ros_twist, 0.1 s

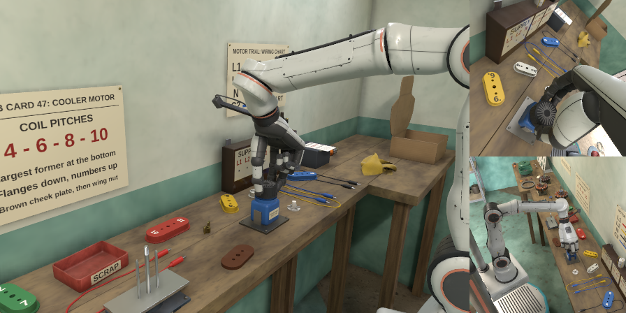R 475 -231 105, 3 13 -99, -30 -94 -13, 49, tips 21 31 176, 34 101 177, 9 100 178, -14 57 86, -30 57 78. Camera 267 637 448, 31 -91 -29, -94 -33 2

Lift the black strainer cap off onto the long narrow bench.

twist: {linear: {x: 0.004, y: 0.002, z: 0.002}, angular: {x: 0.00, y: -0.01, z: 1.92}}
gripper: {position: 0.034}
thumb: {thumb_x: 0.000, thumb_y: 0.000, thumb_z: 0.000}
index: {index_x: 0.000, index_y: 0.000, index_z: 0.000}
middle: {middle_x: 0.000, middle_y: 0.000, middle_z: 0.000}
ring: {ring_x: 0.000, ring_y: 0.000, ring_z: 0.000}
little: {little_x: 0.000, little_y: 0.000, little_z: 0.000}
